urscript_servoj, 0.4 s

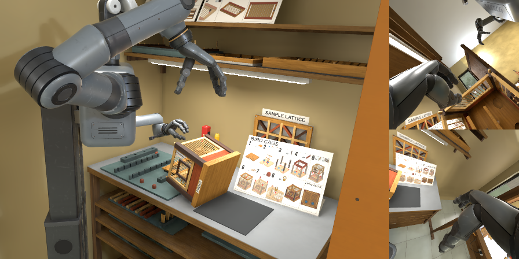R joints 99 138 -52 139 -58 82 -149, 301 -241 1441, 0 0 -100, 100 0 0, 96, tips 17 -13 122, 29 106 123, 6 107 125, -18 107 121. L joints -19 31 31 88 145 -92 -97, 385 374 1110, 55 -78 -31, -9 31 -95, 24, tips 17 -26 123, 25 -67 125, 6 -67 124, -13 -40 67. Torso joints 857. Camera 95 -1092 1588, 22 93 -29, 98 -21 6
servoj([1.7241, 2.4171, -0.9074, 2.4204, -1.0189, 1.4271, -2.5988]) # right
rq_move(0) # right
set_thumb([0.017, -0.013, 0.122]) # right
set_index([0.029, 0.106, 0.123]) # right
set_middle([0.006, 0.107, 0.125]) # right
set_ring([-0.018, 0.107, 0.121]) # right
servoj([-0.3269, 0.5414, 0.5430, 1.5311, 2.5327, -1.6067, -1.6983]) # left
rq_move(191) # left
set_thumb([0.017, -0.026, 0.123]) # left
set_index([0.025, -0.067, 0.125]) # left
set_middle([0.006, -0.067, 0.124]) # left
set_ring([-0.013, -0.040, 0.067]) # left
set_torso([0.857])

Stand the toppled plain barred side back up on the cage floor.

servoj([1.7225, 2.4136, -0.9048, 2.4201, -1.0194, 1.4280, -2.5957]) # right
set_index([0.029, 0.106, 0.124]) # right
servoj([-0.3024, 0.5209, 0.5117, 1.5344, 2.5155, -1.5950, -1.6971]) # left
